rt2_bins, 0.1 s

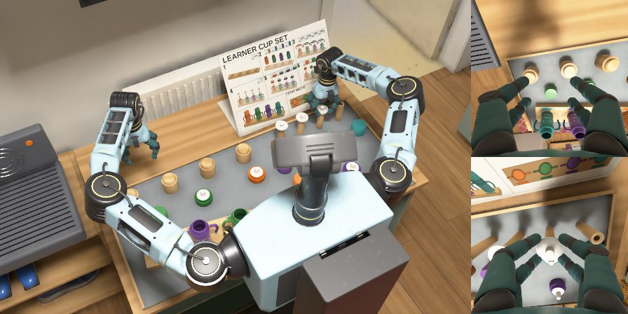R 552 -400 112, 0 0 -100, -17 -99 0, 25, tips 19 -20 131, 19 21 131, -19 21 131, -19 -20 132. L 581 237 212, 0 0 -100, -18 -98 0, 60, tips 19 38 131, 19 -38 131, -19 -38 131, -19 38 131. Base. Camera -357 349 1403, 54 -24 -81, -45 -89 -3

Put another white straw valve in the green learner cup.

0 128 128 128 128 128 128 235 128 128 128 128 128 128 128 128 128 128 128 128 128 128 128 128 128 128 118 128 128 128 128 128 128 128 128 128 128 128 128 128 128 128
